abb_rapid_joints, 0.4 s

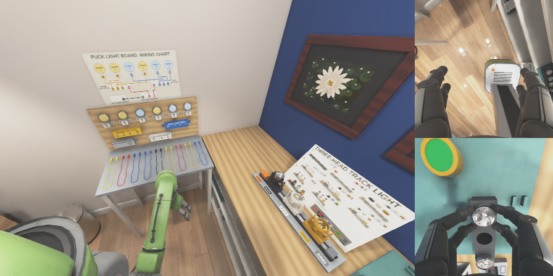R joints 77 -8 57 57 130 134 -67, 178 -617 66, 0 0 -100, -50 86 0, 34, tips 18 -25 146, 18 25 147, -18 22 146, -18 -22 146. L joints 8 -26 49 94 67 -156 149, 391 243 78, 0 0 -100, 0 -100 0, 126, tips 18 74 147, 18 -74 147, -18 -74 147, -18 74 147. Torso joints 775. Base. Camera 116 17 794, 77 17 -62, 22 -98 0
T_ROB_R: MoveAbsJ [77.0,-8.2,56.7,57.3,130.3,134.0,-66.8], vmax, fine, tool0;
T_ROB_R: g_MoveTo 33.7;
T_ROB_R: Set_thumb [18.4,-24.9,146.1];
T_ROB_R: Set_index [18.4,24.9,146.6];
T_ROB_R: Set_middle [-18.4,22.4,146.3];
T_ROB_R: Set_ring [-18.4,-22.2,146.2];
T_ROB_L: MoveAbsJ [8.3,-26.4,48.7,93.7,67.0,-156.2,148.5], vmax, fine, tool0;
T_ROB_L: g_MoveTo 126.1;
T_ROB_L: Set_thumb [18.4,74.0,146.6];
T_ROB_L: Set_index [18.4,-74.1,146.5];
T_ROB_L: Set_middle [-18.4,-74.1,146.5];
T_ROB_L: Set_ring [-18.4,74.1,146.5];
Set_torso [774.6];
Set_base [0.0,0.0,0.0];

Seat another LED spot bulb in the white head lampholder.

T_ROB_R: MoveAbsJ [76.7,-9.5,62.4,56.1,126.2,139.9,-70.7], vmax, fine, tool0;
T_ROB_R: g_MoveTo 18.9;
T_ROB_R: Set_thumb [18.2,-14.3,142.6];
T_ROB_R: Set_index [18.4,7.3,141.0];
T_ROB_R: Set_middle [-18.4,6.6,141.1];
T_ROB_R: Set_ring [-18.4,-6.0,140.3];
T_ROB_L: MoveAbsJ [8.4,-26.4,48.7,93.7,67.0,-156.2,148.5], vmax, fine, tool0;
Set_base [0.0,0.1,0.0];
